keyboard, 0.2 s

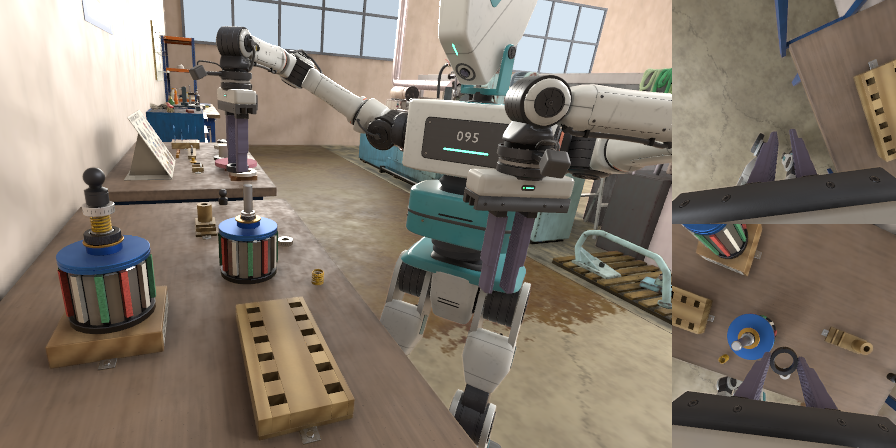R -219 185 901, 0 100 0, -53 0 85, 49. L 256 262 516, 0 100 0, -100 0 -8, 22. Base. Camera 419, 2 33 94, 100 -6 0

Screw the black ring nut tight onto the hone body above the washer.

R> d10 r8 s21 q12 x5
